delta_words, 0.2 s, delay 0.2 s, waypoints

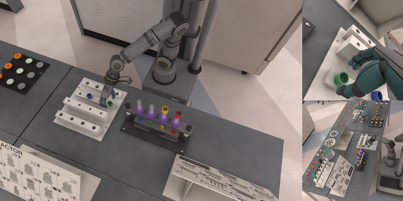R -193 935 534, 0 100 0, -61 0 -79, 47, tips 13 10 105, 20 69 105, 6 69 105. Base. Camera 990, 2 86 50, 100 -2 0

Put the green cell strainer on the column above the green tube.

R down 16 away 1 close 10t500505500i500495500m500495500 B500500500
